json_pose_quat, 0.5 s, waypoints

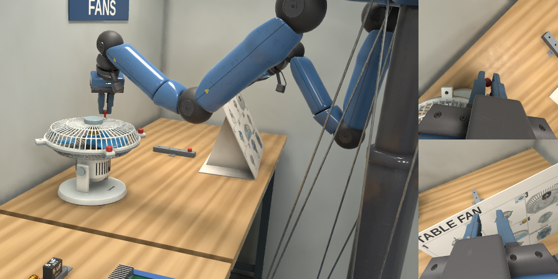R 497 -110 1130, 76 19 -62, 24 -97 0, 30. L 676 324 1054, 34 -17 -93, -43 -90 1, 14. Base. Camera -512 1130 1376, 65 -71 -27, -72 -69 8
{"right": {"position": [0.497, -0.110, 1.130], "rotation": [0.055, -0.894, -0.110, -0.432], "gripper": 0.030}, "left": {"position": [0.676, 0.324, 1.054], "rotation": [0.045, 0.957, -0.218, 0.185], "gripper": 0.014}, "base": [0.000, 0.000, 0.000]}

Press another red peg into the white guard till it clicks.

{"left": {"position": [0.679, 0.411, 1.069], "rotation": [0.030, 0.970, -0.141, 0.193], "gripper": 0.000}}
